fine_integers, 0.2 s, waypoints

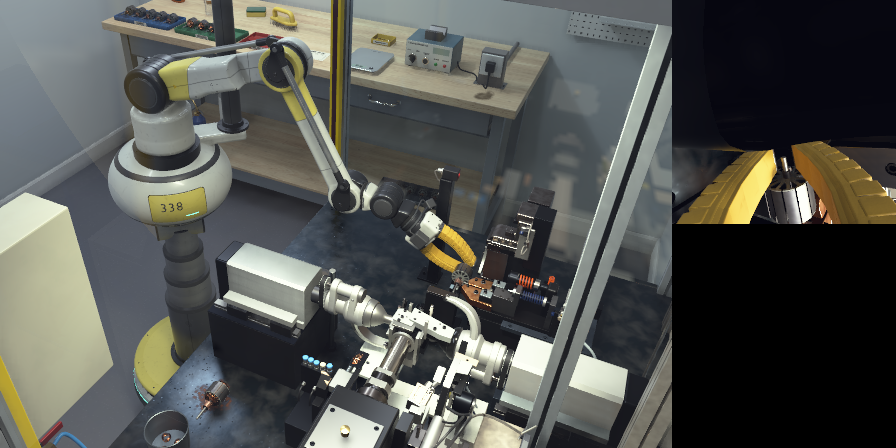R 563 645 138, 55 64 -53, 37 38 85, 17. Camera 1570 -62 1145, -76 27 -60, 32 95 2
56332,64504,13760,9137,23258,13034,1713

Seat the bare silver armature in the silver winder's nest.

56320,64498,13775,9137,23254,13035,34
